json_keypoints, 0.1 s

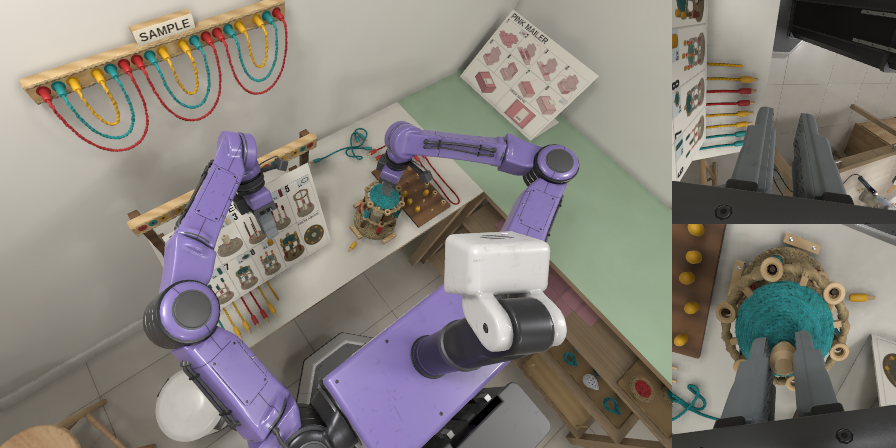R 437 -306 215, -4 -1 -100, -47 88 1, 19. L 470 68 312, -50 1 -87, -87 2 50, 19. Base. Camera 122 215 1096, 31 -33 -89, -59 -80 9
{"right": {"points": [442.1, -305.1, 334.9, 446.3, -323.8, 214.8, 427.7, -289.1, 215.2]}, "left": {"points": [530.1, 65.9, 416.4, 453.6, 68.0, 322.0, 487.1, 67.2, 302.7]}, "base": [0.0, 0.0, 0.000]}

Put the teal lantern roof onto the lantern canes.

{"right": {"points": [441.9, -305.5, 331.1, 445.9, -323.9, 211.1, 427.7, -289.9, 211.4]}, "left": {"points": [530.3, 65.8, 416.2, 453.8, 68.0, 321.8, 487.2, 67.2, 302.6]}, "base": [0.0, 0.0, 0.001]}
